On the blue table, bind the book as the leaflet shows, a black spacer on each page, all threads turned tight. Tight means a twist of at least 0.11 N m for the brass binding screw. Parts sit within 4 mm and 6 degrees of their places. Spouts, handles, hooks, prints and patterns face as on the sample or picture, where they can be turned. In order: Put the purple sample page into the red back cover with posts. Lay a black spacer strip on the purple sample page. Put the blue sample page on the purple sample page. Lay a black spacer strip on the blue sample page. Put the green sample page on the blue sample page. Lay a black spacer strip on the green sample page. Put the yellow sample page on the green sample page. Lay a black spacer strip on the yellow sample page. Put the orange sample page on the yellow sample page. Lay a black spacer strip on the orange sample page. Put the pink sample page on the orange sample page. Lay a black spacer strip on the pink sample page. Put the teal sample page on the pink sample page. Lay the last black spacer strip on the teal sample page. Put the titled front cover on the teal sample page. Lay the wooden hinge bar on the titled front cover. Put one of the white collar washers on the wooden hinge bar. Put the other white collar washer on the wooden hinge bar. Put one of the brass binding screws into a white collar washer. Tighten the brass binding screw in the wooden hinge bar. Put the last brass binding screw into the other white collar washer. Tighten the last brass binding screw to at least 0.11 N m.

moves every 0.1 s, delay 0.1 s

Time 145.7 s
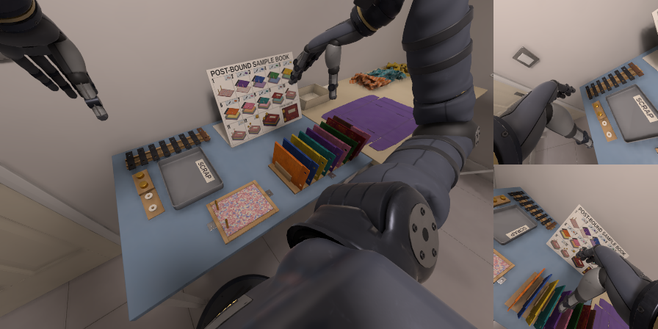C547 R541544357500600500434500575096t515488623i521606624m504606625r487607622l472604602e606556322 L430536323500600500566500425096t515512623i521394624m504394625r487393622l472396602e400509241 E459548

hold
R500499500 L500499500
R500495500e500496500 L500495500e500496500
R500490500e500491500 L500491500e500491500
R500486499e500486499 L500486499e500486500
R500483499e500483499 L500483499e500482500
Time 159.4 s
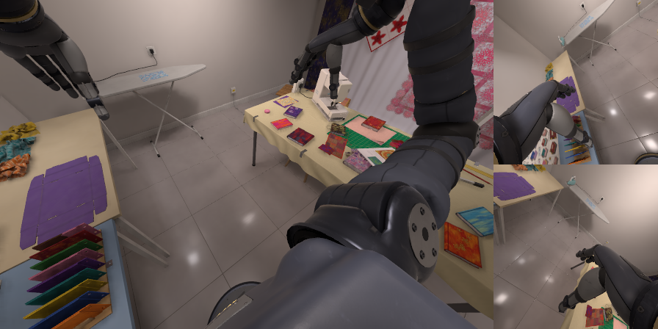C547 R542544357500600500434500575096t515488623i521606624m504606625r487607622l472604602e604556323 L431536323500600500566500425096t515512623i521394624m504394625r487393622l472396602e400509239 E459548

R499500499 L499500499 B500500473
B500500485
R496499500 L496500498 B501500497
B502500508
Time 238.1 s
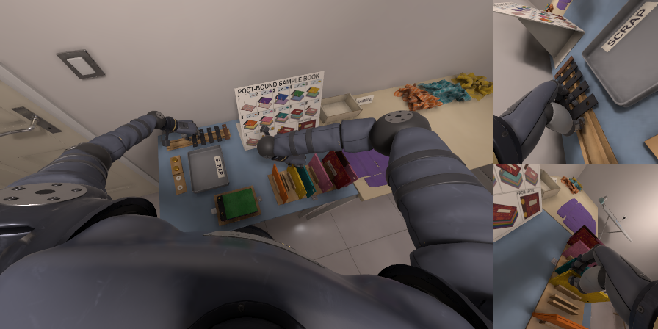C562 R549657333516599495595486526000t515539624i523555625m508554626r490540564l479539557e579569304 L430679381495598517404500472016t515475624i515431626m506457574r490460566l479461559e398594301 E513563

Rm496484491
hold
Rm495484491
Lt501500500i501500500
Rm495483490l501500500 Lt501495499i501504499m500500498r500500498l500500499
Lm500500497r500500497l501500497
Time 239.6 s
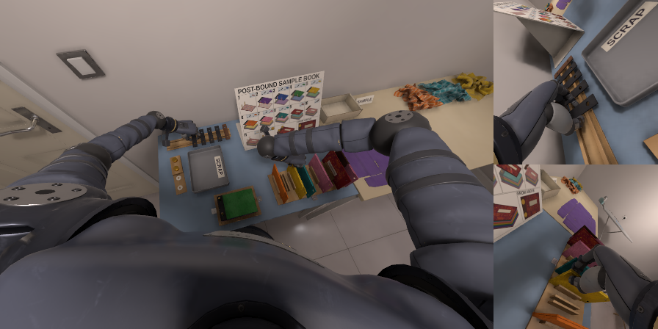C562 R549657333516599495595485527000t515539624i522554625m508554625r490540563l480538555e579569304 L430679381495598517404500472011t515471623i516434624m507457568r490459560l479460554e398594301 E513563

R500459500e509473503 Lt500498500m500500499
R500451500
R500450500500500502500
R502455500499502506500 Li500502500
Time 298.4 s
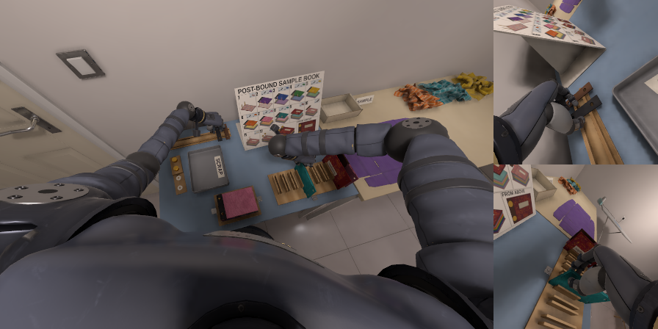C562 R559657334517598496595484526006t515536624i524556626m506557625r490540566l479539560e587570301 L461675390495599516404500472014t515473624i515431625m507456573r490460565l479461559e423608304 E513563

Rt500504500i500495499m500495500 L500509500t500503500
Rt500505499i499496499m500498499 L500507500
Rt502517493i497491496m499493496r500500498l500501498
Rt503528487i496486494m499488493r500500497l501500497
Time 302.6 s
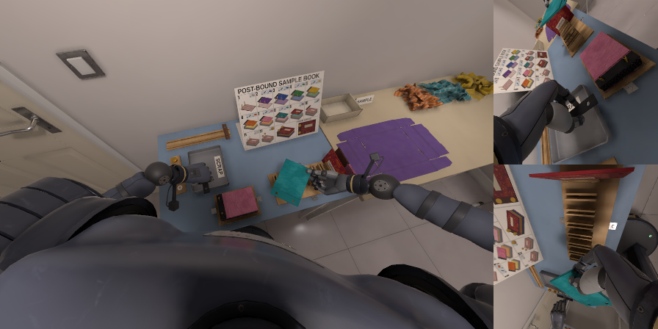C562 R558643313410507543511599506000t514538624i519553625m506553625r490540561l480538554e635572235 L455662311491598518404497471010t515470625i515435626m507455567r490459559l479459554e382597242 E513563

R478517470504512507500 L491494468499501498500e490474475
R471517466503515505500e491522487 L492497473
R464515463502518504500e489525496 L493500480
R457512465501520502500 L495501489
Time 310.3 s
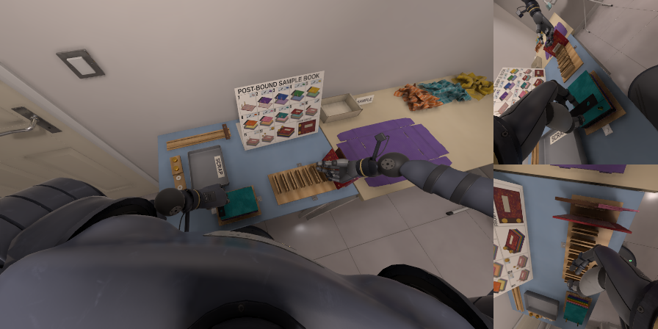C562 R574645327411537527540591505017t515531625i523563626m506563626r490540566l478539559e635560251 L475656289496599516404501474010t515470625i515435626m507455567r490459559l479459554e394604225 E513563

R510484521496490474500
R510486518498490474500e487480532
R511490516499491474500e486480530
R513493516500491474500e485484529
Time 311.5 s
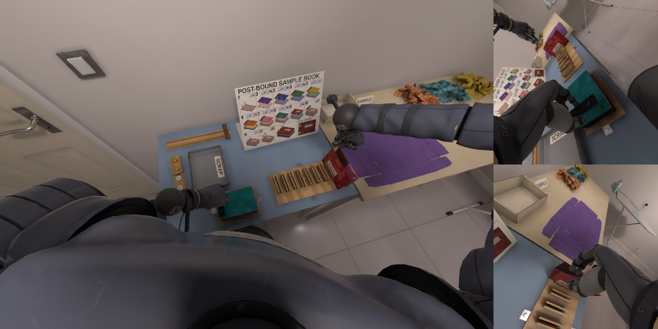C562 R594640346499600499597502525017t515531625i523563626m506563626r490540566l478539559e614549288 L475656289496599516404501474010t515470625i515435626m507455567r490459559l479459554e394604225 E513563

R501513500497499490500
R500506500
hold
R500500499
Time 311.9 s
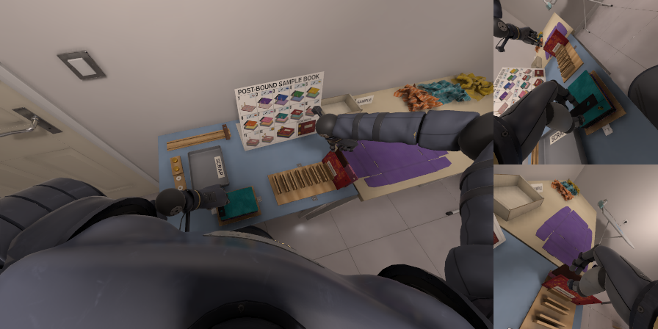C562 R595647346515599495595487527017t515531625i523563626m506563626r490540566l478539559e607556292 L475657289496599516404501474010t515470625i515435626m507455567r490459559l479459554e394604225 E513563

hold
hold
R501506500 L497507499500500496500e494495498
R502513500500500501500 L495514498501500492500
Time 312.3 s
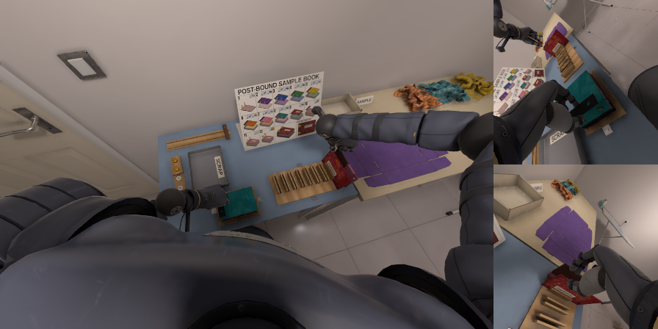C562 R595647346515599495595487527017t515531625i523563626m506563626r490540566l478539559e607556292 L475657289496599516404501474010t515470625i515435626m507455567r490459559l479459554e394604225 E513563

R501517499 L495517498502500490500
R500516500 L496516498503500489500
R500516500 L497515499503500490500
R500514500 L497512500502500493500
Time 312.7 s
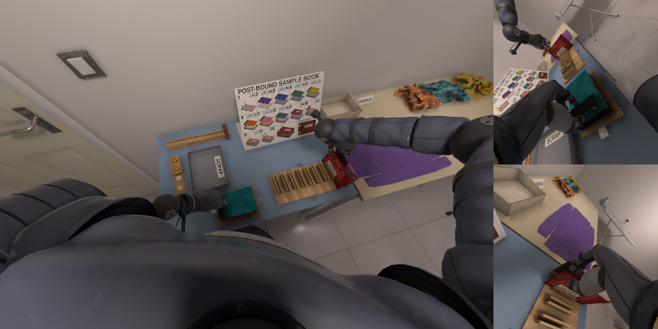C562 R596652346514599495596488527017t515531625i523563626m506563626r490540566l478539559e606559293 L474662289510598519405515474010t515470625i515435626m507455567r490459559l479459554e388598226 E513563

R500509500 L498508500
L500505500501500499500
L501503499
L502502500
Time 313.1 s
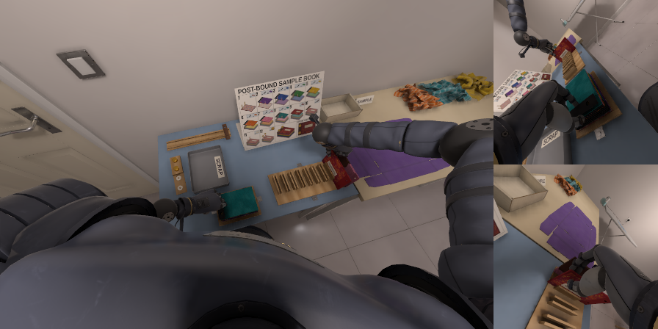C562 R596656346514599495596488527017t515531625i523563626m506563626r490540566l478539559e605562293 L473666289516596521406521474010t515470625i515435626m507455567r490459559l479459554e384596229 E513563

hold
L501501501
L501502500499500502500
L500503500499500503500
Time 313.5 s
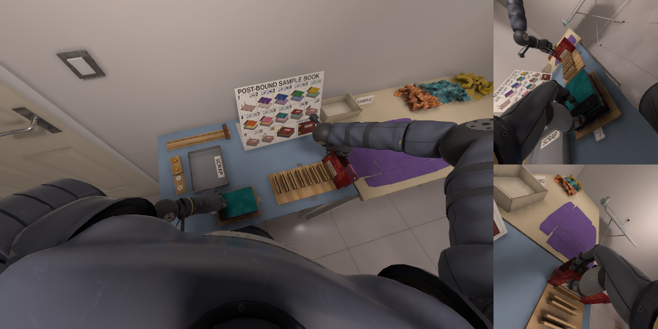C562 R596656346514599495596488527017t515531625i523563626m506563626r490540566l478539559e605562293 L474667289516596521406521474010t515470625i515435626m507455567r490459559l479459554e385596229 E513563

L500502500500500500500
L499503500501500498500
hold
L499501500500500499500
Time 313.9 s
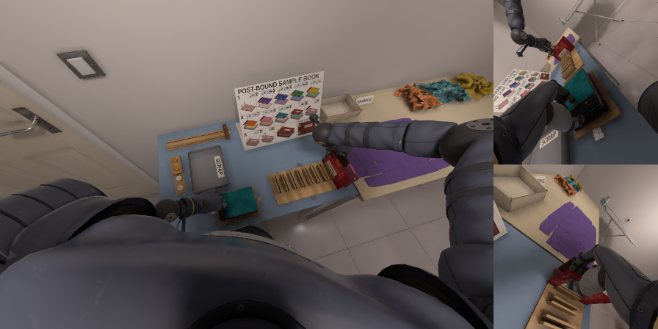C562 R596656346514599495596488527017t515531625i523563626m506563626r490540566l478539559e605562293 L473668289516597521406521474010t515470625i515435626m507455567r490459559l479459554e385597229 E513563

hold
hold
Lt500496499i500505499r500499500
Lt500499500i500502500r500499500
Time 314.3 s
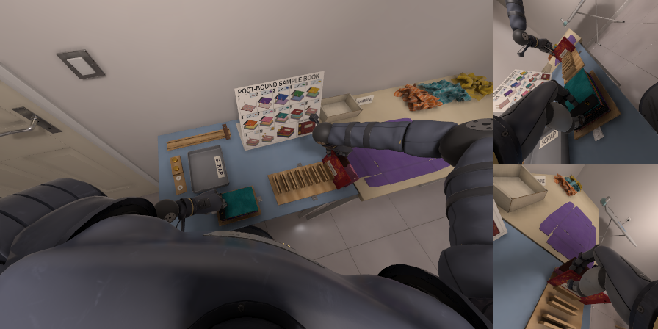C562 R596656346514599495596488527017t515531625i523563626m506563626r490540566l478539559e605562293 L473668289517596521406522474010t515470625i515434626m507455567r490459559l479459554e385596230 E513563

Lt500501500i500499500r500501500
L500501500t500502500i500498500r500501500
Lt500503500i500496500
Lt500504500i500495500
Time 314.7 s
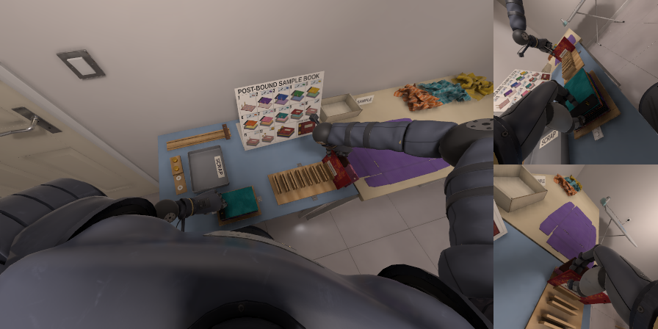C562 R596656346514599495596488527017t515531625i523563626m506563626r490540566l478539559e605562293 L473668289517596521406522474012t515471625i515433626m507455567r491459559l479459554e385596230 E513563

Lt500506500i500493500m500500502r500500502l500501502
Lm500499503l500501504
Li500496500m500500505l500501504
Li500501500m499501505r500500502l501501503
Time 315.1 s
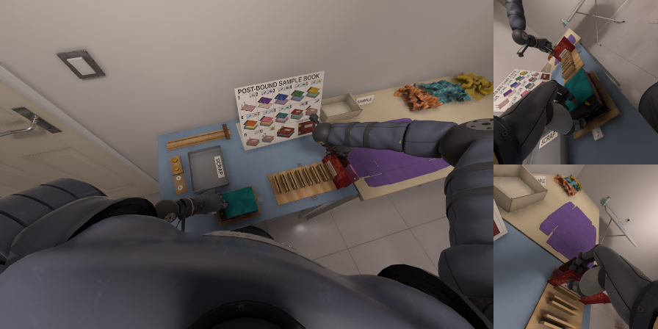C562 R596656346514599495596488527017t515531625i523563626m506563626r490540566l478539559e605562293 L473669289516596521406522474022t515477625i515426626m507455569r491460561l478460557e385596230 E513563

L500498500i500503500l500500501
L500488501r499500502l500500501
L500480505500500501500m500500501r499500502l500500501
L501484520500498505500r500500502
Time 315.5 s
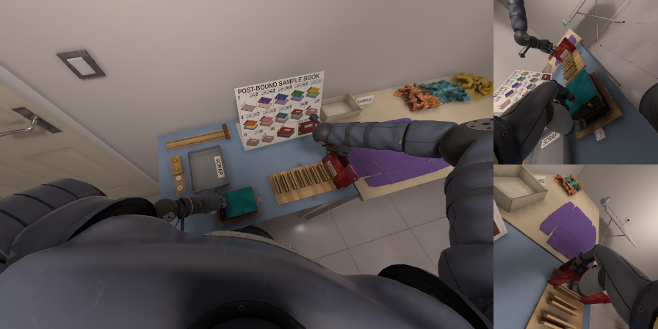C562 R596656346514599495596488527017t515531625i523563626m506563626r490540566l478539559e605562293 L473665289516596521406522474021t515478625i515428626m506456573r490460563l478460559e385596229 E513563

L501493536501497510500m500500501r500500502e525530503
L501498547501496511500
L501501552501496510500r500500501
L500503553501497509500
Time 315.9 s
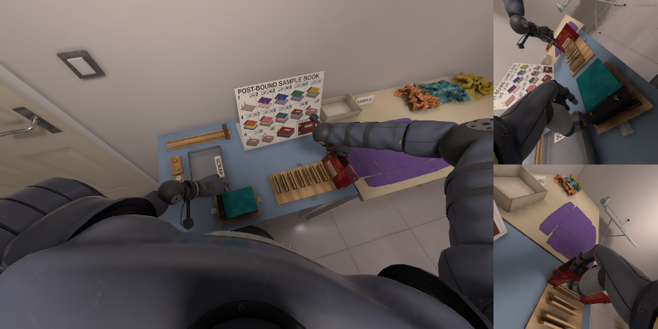C562 R596656346514599495596488527017t515531625i523563626m506563626r490540566l478539559e605562293 L473662305503597522405510470021t515478625i515428626m506457574r490460565l478461559e392605232 E513563

L500504553500498508500
L500504552500499506500e518519544
L500504552500499505500e519514542
L500504552500499504500e518510542
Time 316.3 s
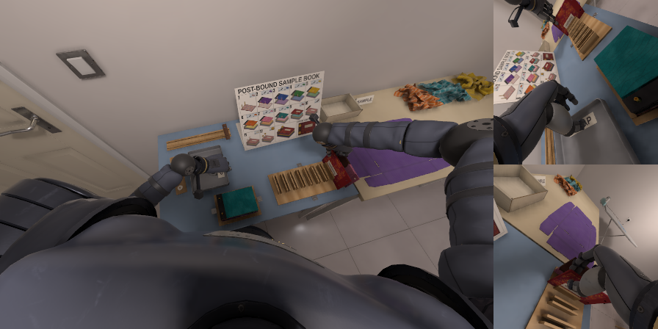C562 R596656346514599495596488527017t515531625i523563626m506563626r490540566l478539559e605562293 L473664328492597522405499468021t515478625i515428626m506457574r490460566l478461559e400615250 E513563

L500504553500499503500
L500504553500499502500
L500504552500500502500
L499504552
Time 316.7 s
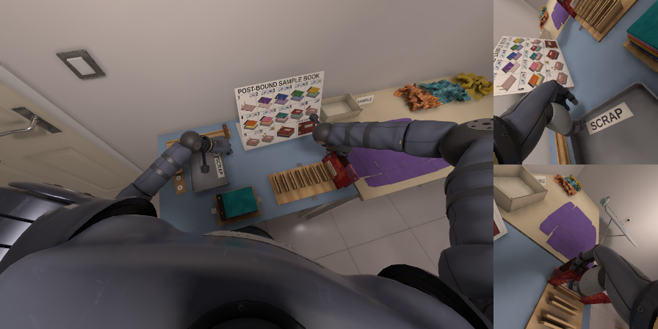C562 R596656346514599495596488527017t515531625i523563626m506563626r490540566l478539559e605562293 L472666351487597521406495466021t515478625i515428626m506457574r490460566l478461559e408619269 E513563

L499504552500500501500
L500504552499501500500
L500504552498502498500
L499505551498502496500
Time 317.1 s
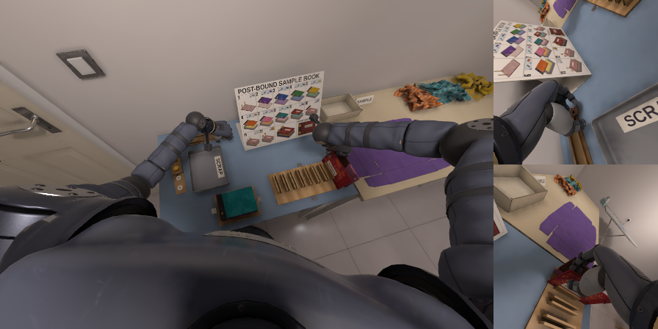C562 R596656346514599495596488527017t515531625i523563626m506563626r490540566l478539559e605562293 L472668374486597520406493468021t515478625i515428626m506457574r490460566l478461559e416616287 E513563

L498507548498503495500
L498509537498503495500
L499509524499502496500
L499506510
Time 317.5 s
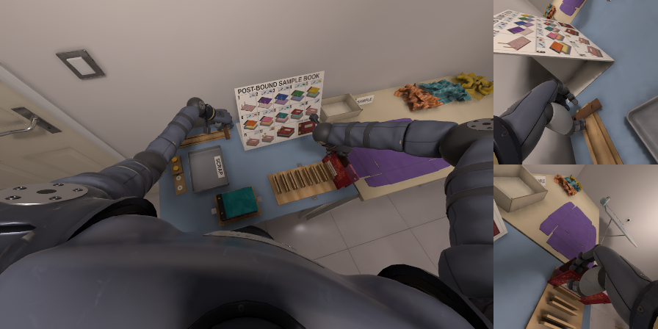C562 R596656346514599495596488527017t515531625i523563626m506563626r490540566l478539559e605562293 L472671392494598517404499472021t515478625i515428626m506457574r490460566l478461559e428609304 E513563

L499502502
L499500499500499500500
hold
L500501500500500500500
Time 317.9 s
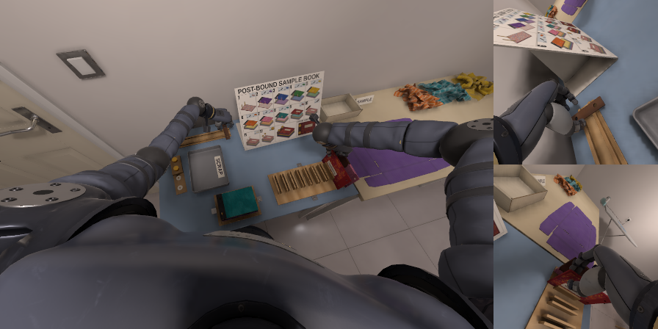C562 R596656346514599495596488527017t515531625i523563626m506563626r490540566l478539559e605562293 L472672393495599517404500472021t515478625i515428626m506457574r490460566l478461559e431608308 E513563

L500501500
hold
hold
Rt500506500i500495500m500495500 L500504499t500499500i500501500
Ri500494500m500494500 L500508498t500494499i500506499m500500499r500500499l500500499
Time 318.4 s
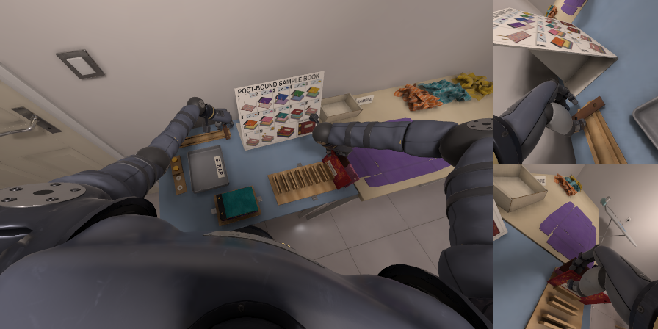C562 R596656346514599495596488527017t515531625i523563626m506563626r490540566l478539559e605562293 L472672393495598517404500472021t515478625i515428626m506457574r490460566l478461559e431608307 E513563

Rt500507500i500494500m500494500 L501510498t500498500i500503500m500500501r500500501l501500500
Rt500506499i500493499m500494499 L500510499500499500500t500496499i500505499m500500499r500500499
Rt500506500i500494500m500494500 L500510500t500501500i500499500m500500501r500500501l500500501
Rt500503499i500497499m500499499 L500509500
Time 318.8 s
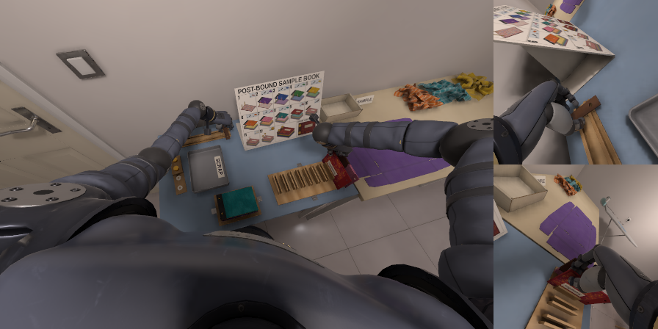C562 R596656346514599495596488527002t515538625i523556626m506556626r490540566l478539559e605562293 L472676393495599516404500471015t515474624i515432625m506457574r490460566l479461559e432608307 E513563

Rt502515495i499495497m500495497r500500499l500500499 L501506500
Rt503526488i497489495m499490494r500500497l501500497
Rt505533483i496485493m499485492
Rt504531484i496484493r500500497l501501497
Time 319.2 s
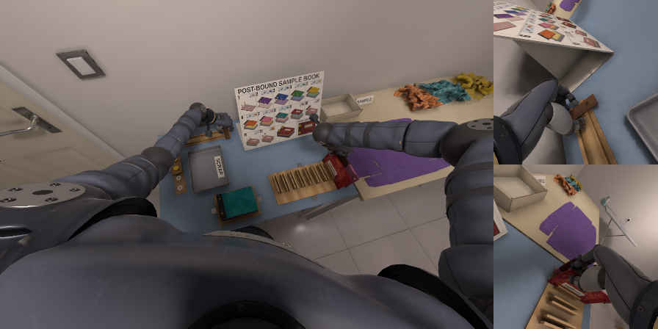C562 R596656346514599495596488527000t515541624i524554625m506555625r490540564l479539558e605562293 L472679393495599517404500471017t515475624i515431625m506457574r490460566l478461560e434608308 E513563

Ri497483492m498484491r500500498l501499497
hold
hold
Lt501500500
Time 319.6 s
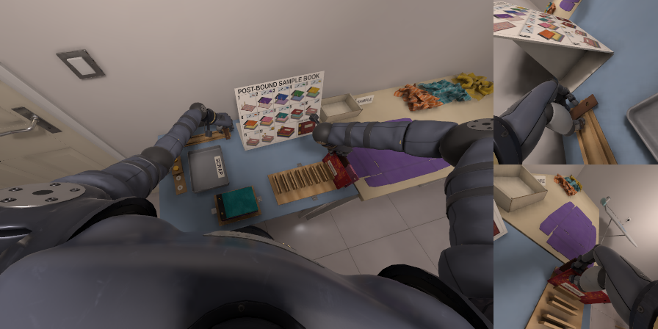C562 R596656346514599495596488527000t515541624i524554625m506554625r491540561l479539555e605562293 L472679393495599517404500471017t515475624i515431625m506457574r490460566l478461560e434608308 E513563

hold
hold
hold
Lt501500501
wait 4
R500487500 Lt500493499i500504500
R500472500
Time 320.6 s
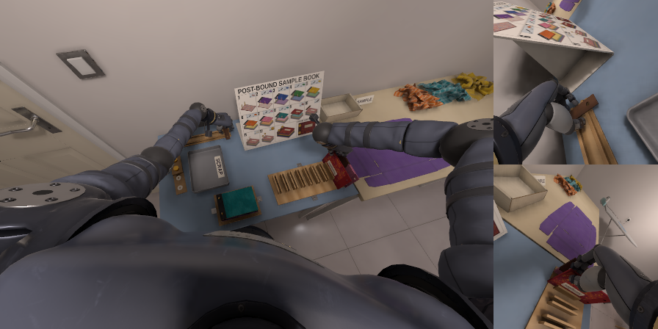C562 R596656346514599495596488527000t515541624i524554625m505554625r491540561l480538554e605562293 L472679393495599517404500471016t515475625i515431625m506457574r490460566l478461560e433608308 E513563

R500458500 Li500504500
R499451500 Lt500496500i499499500
R500450500500501502500 Lt500498499i500504499m500500499r500500499l501500499
R501456499501502506500e514472487 Lt501496499i501506499m500500497r500500497l501500497
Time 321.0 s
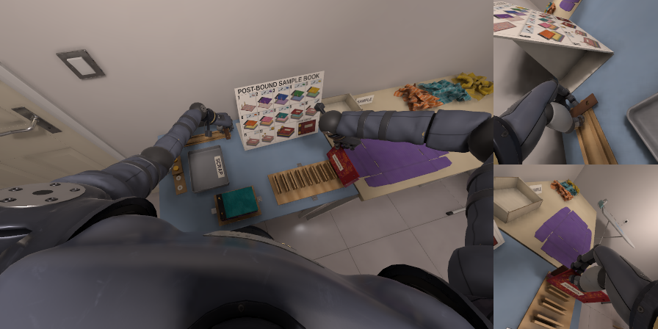C562 R596640346514599495596488527000t515541624i524554625m505554625r491540561l480538554e610553290 L472679393495599516404500471010t515470624i515433626m506457574r490460566l478461560e433608308 E513563

R504472496502504514500e522481478
R506488493502505521500e527495471 L500499499t501495499i501506499m500500497r500500497l500500497
R506499490502506525500 L499489494m500500497r500500497
R504502488503506526500 L499479487t500494499m500500497r500500497l500500498e481510484
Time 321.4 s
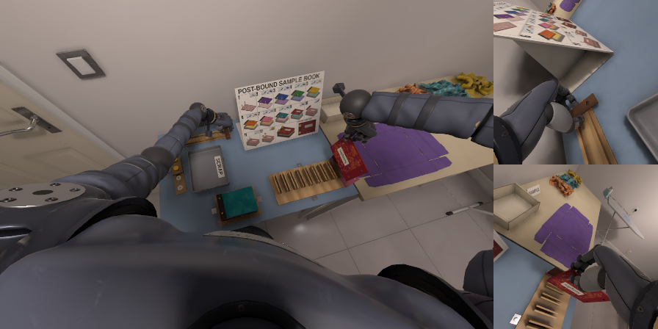C562 R597628344495600497597505522000t515541624i524554625m505554625r491540561l480538554e620546281 L472679393495599516404500471009t515470624i516434625m506457571r490460563l479461557e434608308 E513563

R501504485504506526500e525506464 L497478471t500495499i500504499m500500497r500499498l500499498
R498505483504507526500e522505463 L494482455500500501500t500496499
R496506482504507525500 L493486446502499504500t500495499
R495508481504507525500 L495489444504498508500i500505499
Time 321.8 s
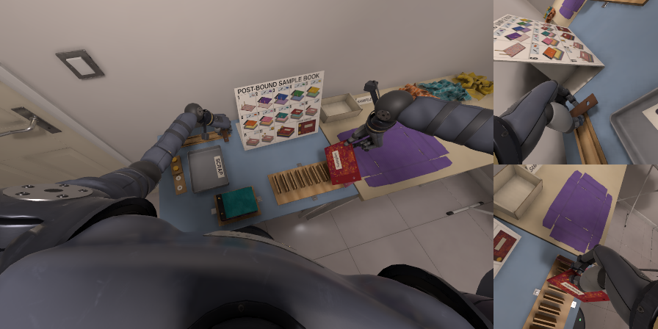C562 R595629338458591504590541514000t515541624i524554625m505554625r491540561l480538554e630548266 L471670381494598517404499471009t515470624i515434625m506457568r490459560l479460554e422613296 E513563

R494509480504507525500 L495491444504498508500m500499499r499499499
R492511479504507526500 L494492445503498507500e475503456
R489513477504508525500 L493492445502498505500i501506499l500500499e478501456
R486515474504509525500 L492493445501499504500e478497457
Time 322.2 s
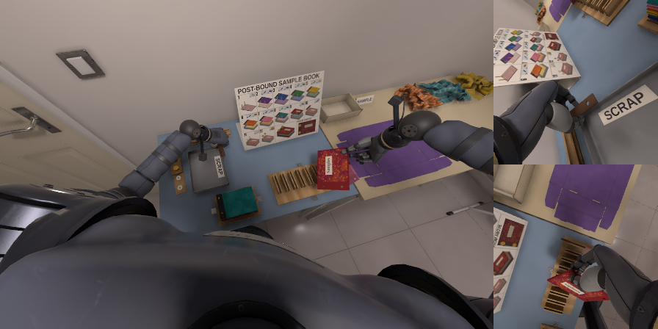C562 R591632331428568515570571508000t515541624i524554625m505555625r491540561l480538554e636553250 L468666357483596522406491468010t515470624i515434625m506456566r490459560l478459554e408617276 E513563

R481518470505509524500 L489493446e476493458
R477520468506510524500 L489493446
R471521466506511523500 L488493446499501499500
R466522466506513520500 L487493447499502498500
